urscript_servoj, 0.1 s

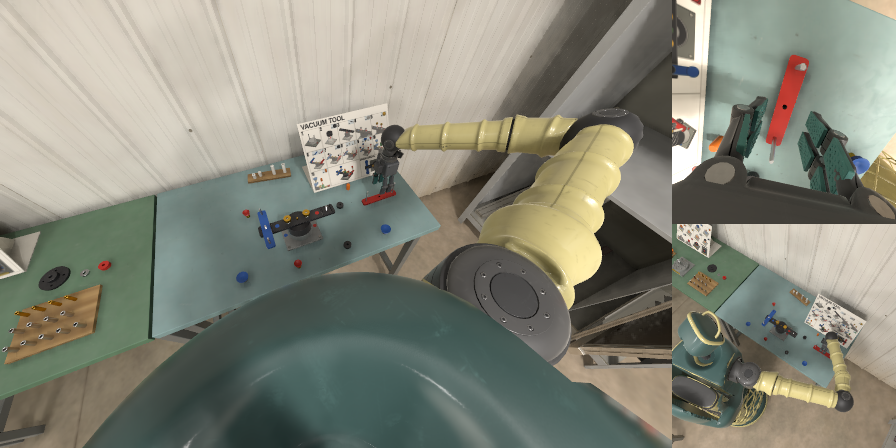R joints 92 84 65 109 82 68 -54, 568 -571 88, 0 1 -100, -98 17 0, 53. Torso joints 828. Base. Head -33 57. Camera 109 -39 804, 46 -30 -84, -54 -84 0
servoj([1.6100, 1.4729, 1.1269, 1.9067, 1.4373, 1.1839, -0.9387])
rq_move(135)
set_torso([0.828])
set_base([0.000, 0.000, 0.0000])
set_head([-0.5733, 0.9880])

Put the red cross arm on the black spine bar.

servoj([1.5178, 1.4461, 1.1553, 1.8763, 1.4155, 1.1241, -0.9314])
set_base([0.000, 0.000, 0.0001])
set_head([-0.5717, 0.9877])
